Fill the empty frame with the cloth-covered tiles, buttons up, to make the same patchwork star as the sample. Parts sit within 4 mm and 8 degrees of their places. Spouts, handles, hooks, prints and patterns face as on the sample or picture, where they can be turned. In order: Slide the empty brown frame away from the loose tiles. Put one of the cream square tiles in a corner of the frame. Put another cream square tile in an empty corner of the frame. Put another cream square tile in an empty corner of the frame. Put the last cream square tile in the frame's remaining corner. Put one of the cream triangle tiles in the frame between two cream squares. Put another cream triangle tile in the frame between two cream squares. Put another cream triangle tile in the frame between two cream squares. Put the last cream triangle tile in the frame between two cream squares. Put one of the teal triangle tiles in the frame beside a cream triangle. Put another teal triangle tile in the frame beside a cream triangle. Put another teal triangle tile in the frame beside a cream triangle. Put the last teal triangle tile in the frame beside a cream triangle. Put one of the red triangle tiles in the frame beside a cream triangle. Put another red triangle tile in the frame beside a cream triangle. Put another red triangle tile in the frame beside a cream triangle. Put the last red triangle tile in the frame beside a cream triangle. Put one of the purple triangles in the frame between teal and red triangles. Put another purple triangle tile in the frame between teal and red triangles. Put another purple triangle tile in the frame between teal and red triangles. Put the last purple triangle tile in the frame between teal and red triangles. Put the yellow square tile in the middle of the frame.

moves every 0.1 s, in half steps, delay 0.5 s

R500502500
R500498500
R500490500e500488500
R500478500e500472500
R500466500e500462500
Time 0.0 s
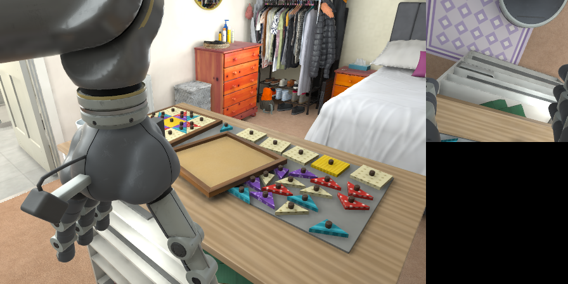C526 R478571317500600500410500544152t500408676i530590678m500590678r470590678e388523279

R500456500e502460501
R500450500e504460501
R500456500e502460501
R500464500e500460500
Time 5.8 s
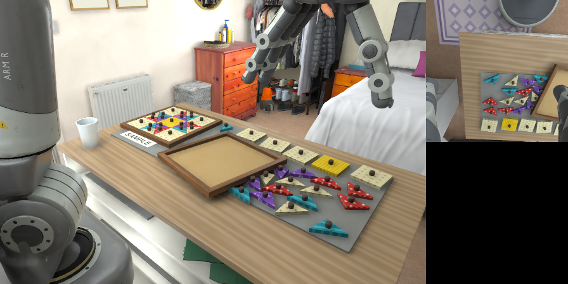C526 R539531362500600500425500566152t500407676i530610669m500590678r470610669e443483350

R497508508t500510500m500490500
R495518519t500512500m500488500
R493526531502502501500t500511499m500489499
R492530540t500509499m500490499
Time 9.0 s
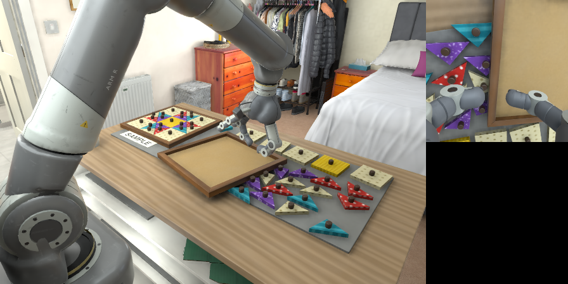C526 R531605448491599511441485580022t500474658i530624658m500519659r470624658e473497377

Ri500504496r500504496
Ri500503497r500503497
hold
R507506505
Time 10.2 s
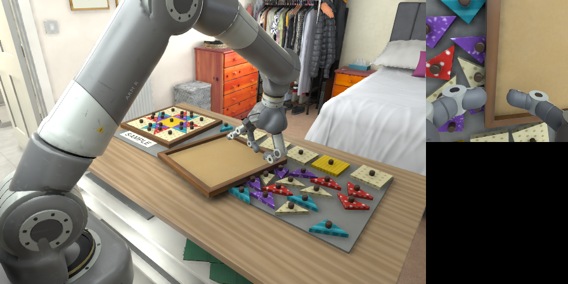C526 R540614456491599513443484580023t500475657i530619662m500522660r470619662e483506384

R500522500i500503497r500503497
R500512500t500504500m500495500
Rt500503500m500495500
Rt500498500m500495500
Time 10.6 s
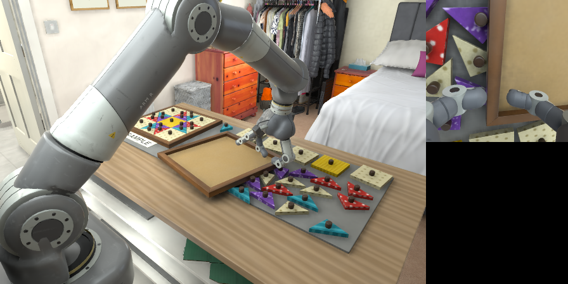C526 R546622460491599513442485580023t500475657i530620661m500522660r470620661e488512388

Rm500495500
Rt500500499i500499500m500498499r500499501
Rt500503499i500495504m500496497r500495504
Rt500505498i500493506m500494496r500493506
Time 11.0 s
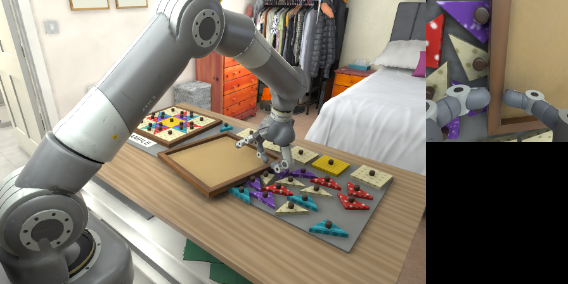C526 R546626460491599513442485580013t500480658i530624657m500516660r470624657e490514389

Ri500492506r500492506
Rt500505498i500492506m500492496r500492506
R500500500i500492506r500492506
R500496500i500492505r500492505
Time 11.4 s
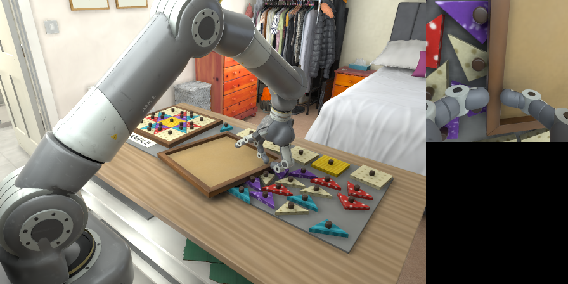C526 R546626460491599513442484580012t500479657i530623658m500514660r470624657e490514389

R500494500t500505498i500492505r500492505
R500494500i500492505r500492505
R500496500i500492505r500492505
R500496500i500492504r500492505
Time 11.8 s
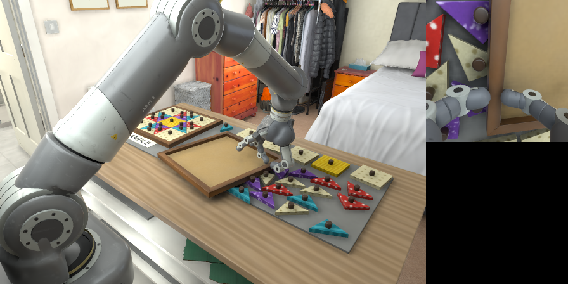C526 R546626460491599513442485580012t500479657i530615665m500515660r470615665e490514389

Ri500491504r500492504
hold
hold
Ri500498501r500497501
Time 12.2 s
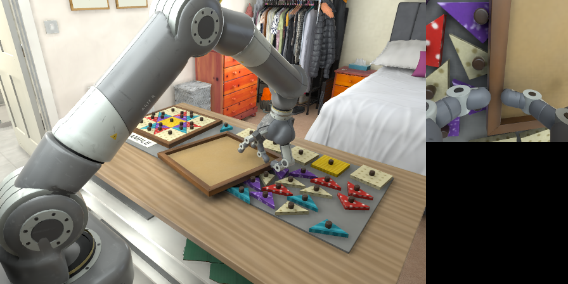C526 R546625460492599513442485580012t500480658i530605671m500515661r470606671e489513389

hold
hold
R498502499
hold
hold
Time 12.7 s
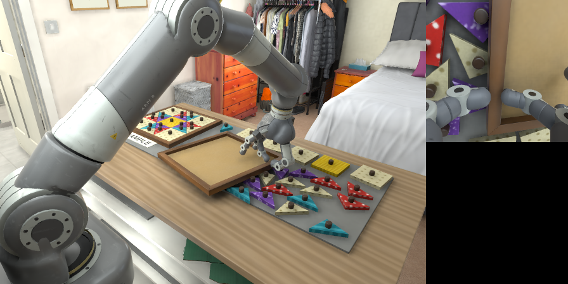C526 R546624460492599513442485580012t500480658i530595676m500515661r470595676e489513388

R499500504500498500500
R495500509500494500500
R489502517500492500500
R487502523500490500500
R486500527500486500500
R486500527500486500500
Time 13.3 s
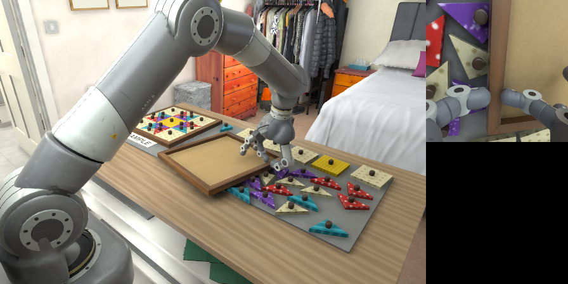C526 R546624460491599513442485580012t500480658i530595676m500515661r470595676e489513388

R487502523500488500500
R491500520500490500500
R493500514
R495502507502496501500
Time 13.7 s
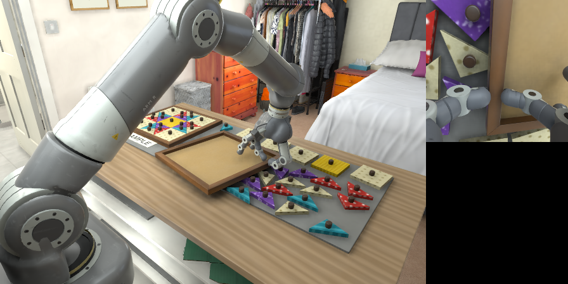C526 R544624464491599512438485577012t500480658i530595676m500515661r470595676e489514390

hold
R500500500500498500500
R500500500
hold
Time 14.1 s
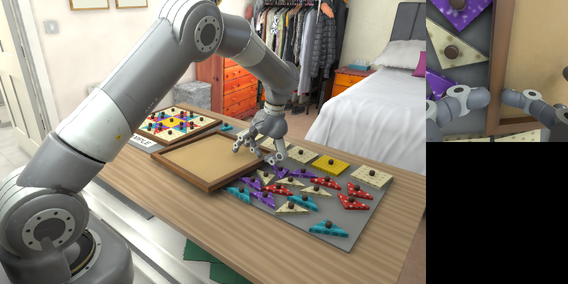C526 R541624470490599511431485571012t500480658i530595676m500515661r470595676e489517394

hold
R499500502500498500500
R498500506
R496502511500496500500
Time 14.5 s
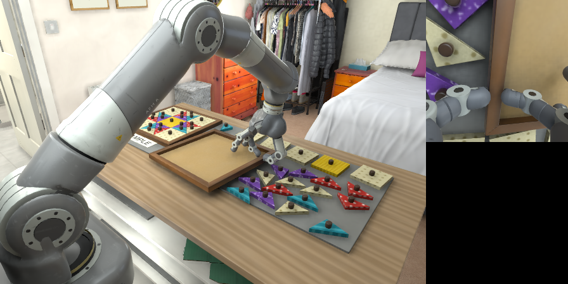C526 R541624470489599511431484570012t500480658i530595676m500515661r470595676e490517394

R495504513500494500500
R496504511
R497504509500496500500
R498504506
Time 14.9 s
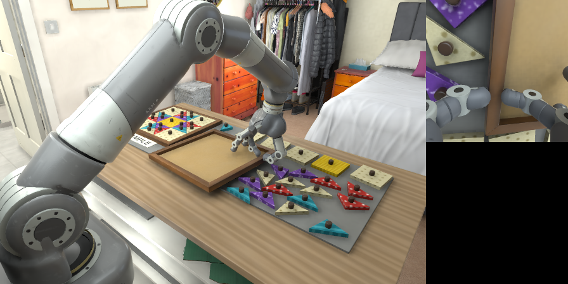C526 R541624471489599511430485570012t500480658i530595676m500515661r470595676e490517394

R499508502
R500512500
R499512497
R498512499
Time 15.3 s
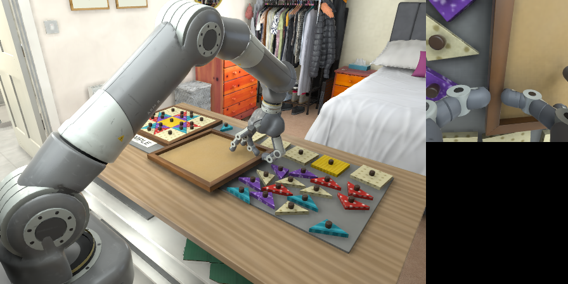C526 R540625473489599511428485568012t500480658i530595676m500515661r470595676e490519396

R500510500
R500508500
R500504500
hold
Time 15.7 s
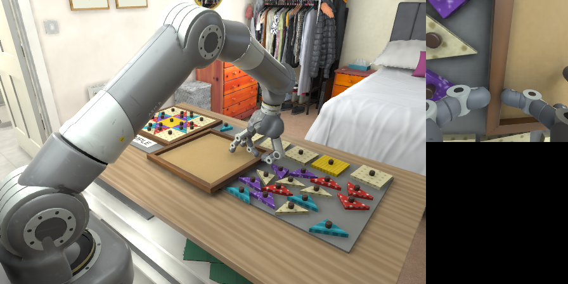C526 R540627474489599510428485567012t500480658i530595676m500515661r470595676e491520396

R500502500
hold
hold
R501502498501500498500t500503499m500496498
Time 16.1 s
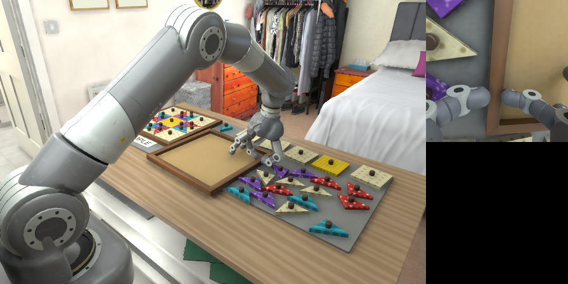C526 R540629474489599510428485567012t500479658i530595676m500515661r470595676e491520397

Rt500499500m500499500
Rt500498500m500502500
R500502500t500497500m500503500
hold
R500498500t500501500i500513493m500503500r500514493
R500484500i500520489r500517491
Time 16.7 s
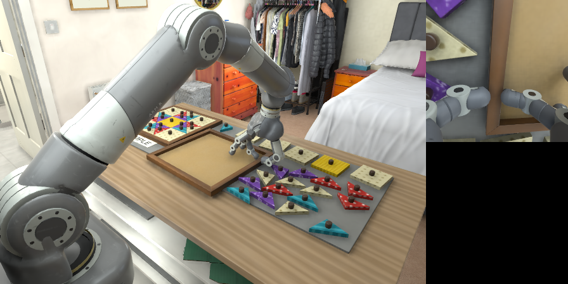C526 R540629474489599511428485567012t500479658i530595676m500515661r470595676e491520396

R502468501499504502500r500521488
R515458505499518502500i500517488r500517488
R533456510500536500500i500511492r500513490
R548470515500548500500i500509493r500506495
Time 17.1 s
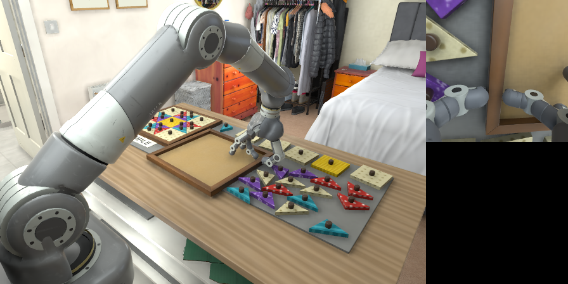C526 R540628474490599511428485567017t500477658i530597675m500518661r470597675e491520396

R556488516502554501500i500505496
R558500517500556500500i500503498r500505496
R555502518500556500500
R553502519501556498500r500502498
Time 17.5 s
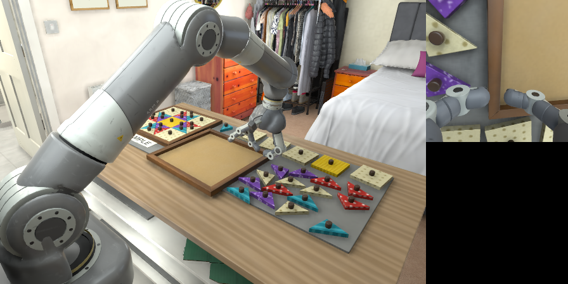C526 R544620475491599512438485577017t500479658i530619661m500519661r470619662e489519396

R553502517501556498500r500502498
R555502518500556500500
R557504519500556500500r500503497
R556506521501554498500
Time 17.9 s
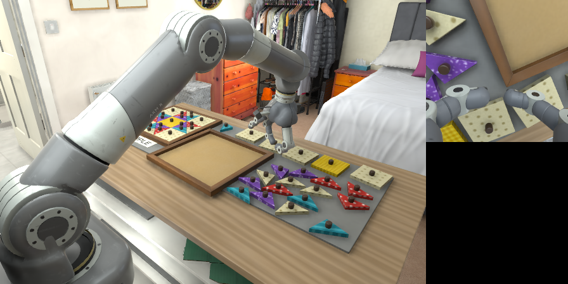C526 R555618478495599515471485594017t500479658i530625657m500519661r470623659e491523399

R554508520503550499500
R544514514503542499500
R531520509501530498500
R517514506501516498500
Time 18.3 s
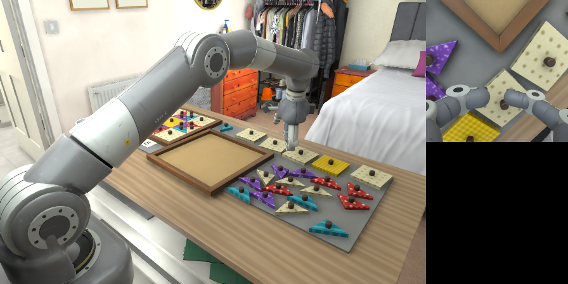C526 R567618482502599515514485598017t500479658i530625657m500519661r470623659e494532405

hold
hold
hold
R500514500
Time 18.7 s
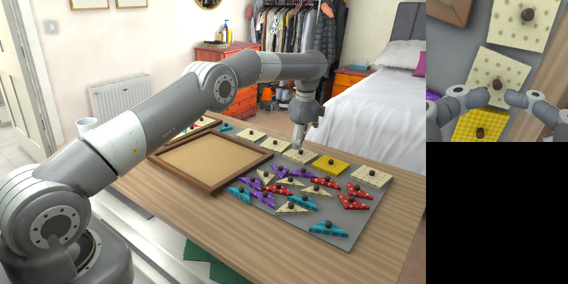C526 R578620486507599513549485586017t500479658i530625657m500519661r470622659e499551412

R500526500
R501530498
R501524498t500504500m500495500r500502498
R500516500t500505500m500494500
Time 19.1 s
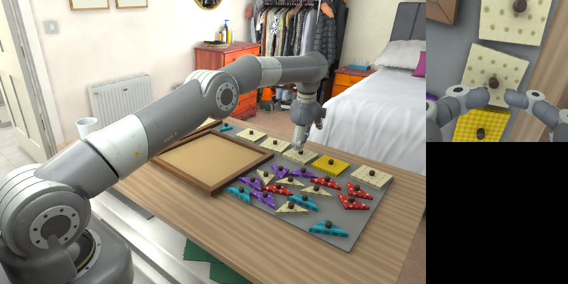C526 R579621486508599514551484584017t500479658i530625657m500519661r470622659e499553412

R498510499t500505500
Rt500504499m500494499r500503497
Rt500499499m500498499
Rt500501498i500498501m500495497r500502498
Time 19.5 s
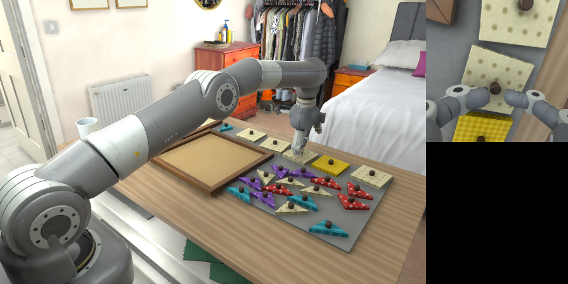C526 R579625486508599514551484585016t500479658i530625657m500519661r470622659e499553412

R500500500i500495505r500498501
R500484500t500503498i500493506r500496503
R496466501t500503499i500492506r500496503
R469454510i500492506
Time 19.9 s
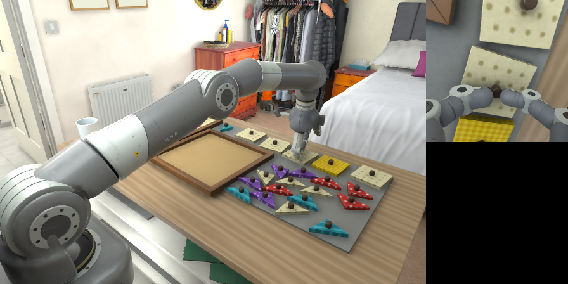C526 R579627486508599514551484585008t500483659i530625657m500514661r470621660e499553412

R439454522i500493505r500501499
R413468534498498499500i500492505
R398490539498496499500
R391502541i500494503
R390502539500498500500
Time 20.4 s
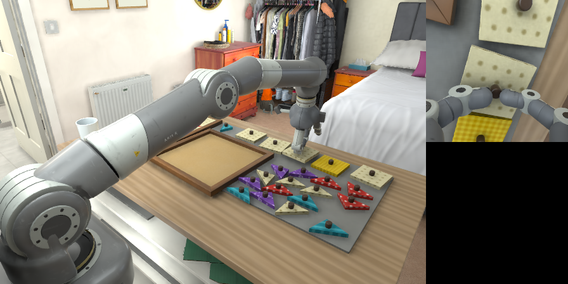C526 R578622487508599514551484584008t500482658i530616664m500513660r470613667e497548412

R392500539
R392502539499498502500
R392502539499496502500
R393502542
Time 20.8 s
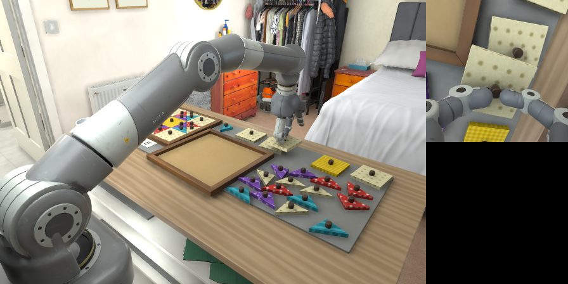C526 R561616493508599514550484585008t500482658i530609669m500513660r470610669e488535414

R391502541499498502500
R394502540499498502500
R402502536500498500500
R414504532500498500500
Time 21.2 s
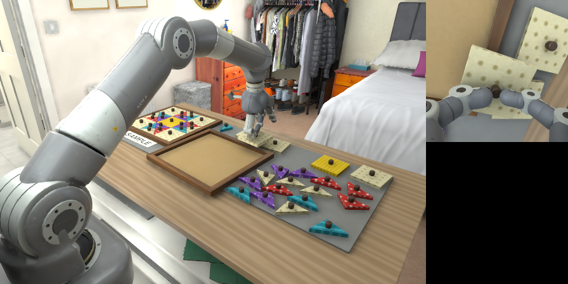C526 R537616502508599514549484586008t500482658i530605670m500513660r470610669e474525416

R439508522
R463512514
R483508505
hold
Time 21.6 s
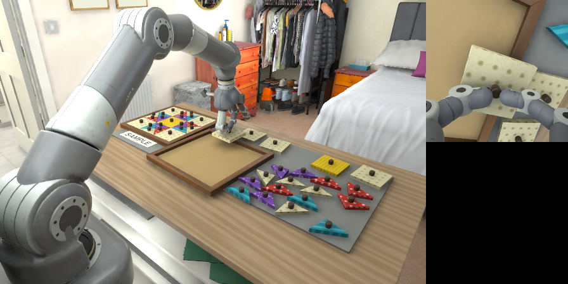C526 R513616512507599514547485587008t500482658i530605670m500513660r470610669e463521419

R500500500502498501500
hold
hold
R500516500
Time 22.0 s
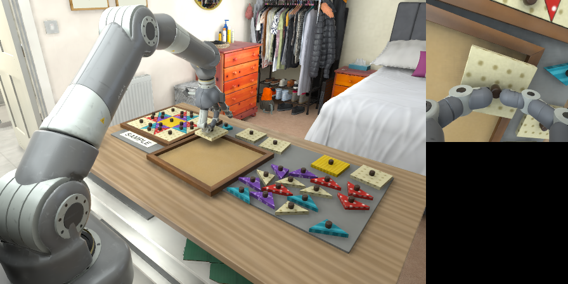C526 R498618517508599513546485587008t500482658i530605670m500513660r470610669e456521421

R501530503
R501534503
R500528500
R499518502
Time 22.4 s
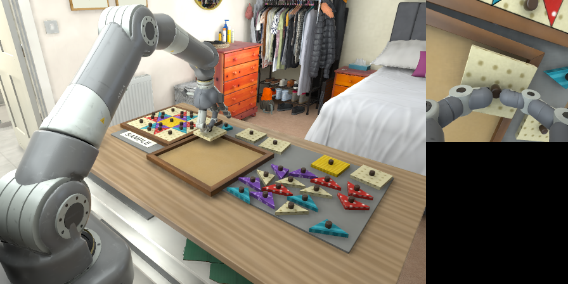C526 R498618518507599514546484588008t500482658i530605670m500513660r470610669e456521421

R501510504
R501508504
R499508502
hold
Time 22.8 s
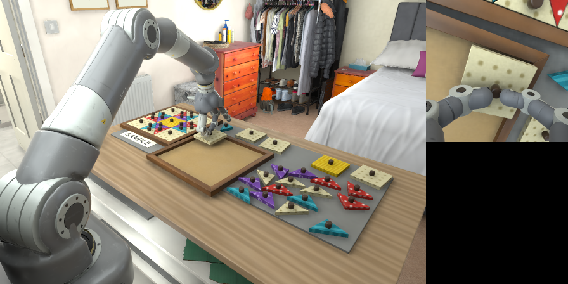C526 R498623518507599514546484588008t500482658i530605670m500513660r470610669e457523422

hold
Rt500502499m500496498r500503498
Rt500501500m500499500r500501499
Rt500499500m500501500r500501500
